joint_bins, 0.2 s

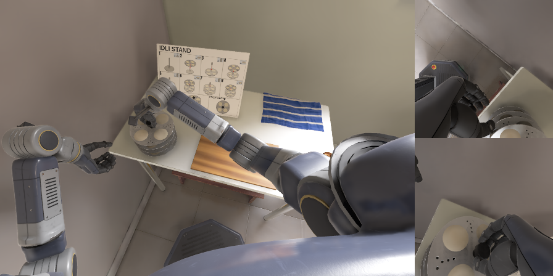R joints -3 44 -39 71 24 -70 4, 571 58 153, 0 -1 -100, 80 60 0, 24, tips 15 28 124, 21 67 125, 3 68 126, -12 62 121, -28 64 109. L joints 49 30 -51 107 33 -109 149, 476 207 181, 56 -56 -61, 38 -48 79, 27, tips 15 -26 125, 21 -68 125, 4 -67 125, -12 -68 122, -28 -70 109. Torso joints 644. Base. Camera 99 -21 711, 50 -17 -85, -32 -95 0

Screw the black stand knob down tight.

105 128 132 127 69 104 225 24 128 128 128 128 127 128 128 128 128 128 128 128 128 127 128 128 128 128 128 128 128 128 70 128 128 128 128 128 128 128 128 128 128 128 128 128 128 128 128 128 128 128
